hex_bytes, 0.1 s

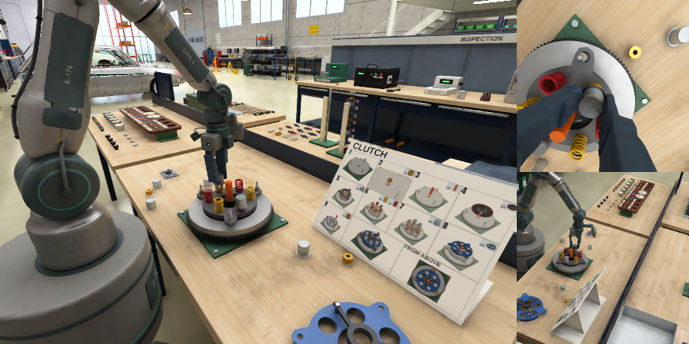R -123 370 775, 1 100 0, 40 0 92, 30. Base. Camera 494, 0 42 91, 100 1 0

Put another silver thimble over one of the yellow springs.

80480684E800800800FF7800800800
